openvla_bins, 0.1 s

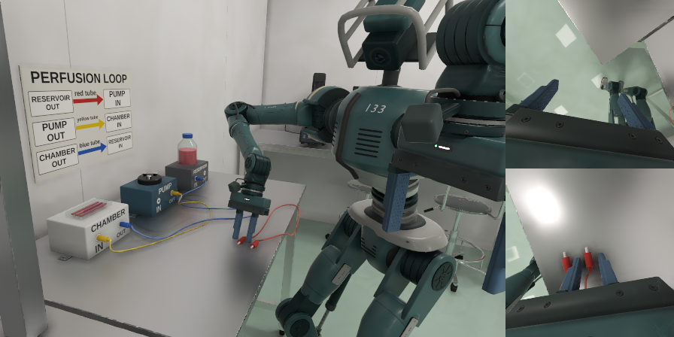R -29 195 911, -21 97 -7, -90 -17 40, 30. L 193 81 337, -5 96 28, -39 -27 88, 110. Base. Camera 454, 5 -96 -27

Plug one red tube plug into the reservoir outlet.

128 128 128 128 128 128 1 128 128 128 128 128 128 255 128 128 128
